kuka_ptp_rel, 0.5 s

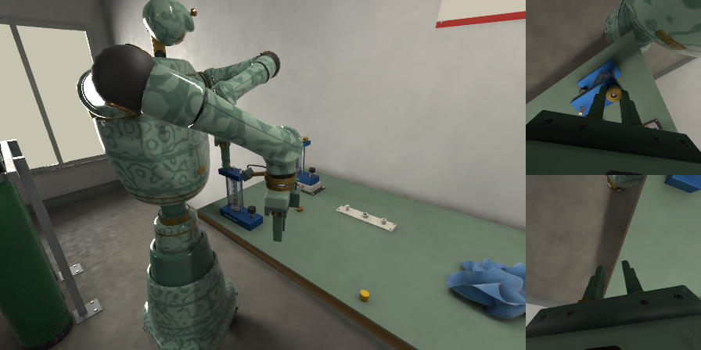R joints 109 43 -129 94 -100 72 -155, 489 -277 115, -1 0 -100, -1 100 0, 31. L joints 110 -1 -104 116 -106 84 -76, 268 -50 192, 0 1 -100, -26 97 1, 25. Torso joints 395. Base. Camera 574 -763 467, -23 89 -39, 97 24 -1

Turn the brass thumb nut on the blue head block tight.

R: PTP_REL {A1 -0.57, A2 -0.01, A3 0.48, A4 -0.27, A5 -0.36, A6 0.22, A7 -0.07}
L: PTP_REL {A1 -2.67, A2 0.66, A3 1.72, A4 -0.24, A5 -2.82, A6 3.35, A7 21.49}
L: GRIP(39.8)
SET_torso({t1 1.4})
